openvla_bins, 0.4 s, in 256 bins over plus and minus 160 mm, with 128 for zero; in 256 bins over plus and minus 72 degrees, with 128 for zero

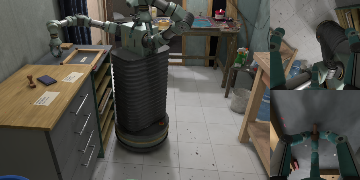R -634 -288 1804, 2 86 51, -79 -30 53, 15, tips 0 -19 146, 16 9 147, -7 4 142. L 54 -323 1313, 2 86 50, -99 -6 15, 142, tips 0 82 147, 71 -41 147, -71 -41 147. Base. Camera 1599, -2 -86 -51

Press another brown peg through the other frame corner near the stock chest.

129 132 130 128 128 128 1 128 128 128 128 128 128 128 128 128 128 128 128 128 128 128 255 128 128 128 128 128 128 128 128 128 128 128 128
